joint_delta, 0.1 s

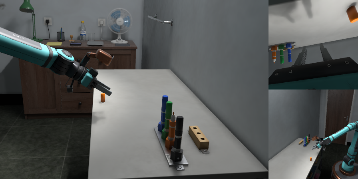R joints -27 -14 130 -65 29 81, 614 167 103, 82 -8 -57, 10 100 -1, 45. Camera 379 -904 478, 30 90 -32, 95 -30 3

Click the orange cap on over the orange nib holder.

R426515517443485568500
